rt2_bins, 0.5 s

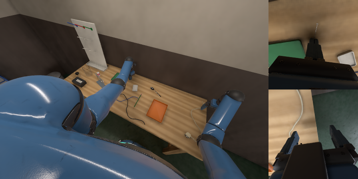R 628 -348 61, 7 -3 -100, 1 -100 3, 94. L 683 393 12, 0 0 -100, -34 -94 0, 1. Base. Camera 96 34 713, 54 28 -79, 47 -88 0

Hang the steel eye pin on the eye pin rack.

0 128 128 128 128 128 128 0 128 128 148 128 128 128 241 128 128 128
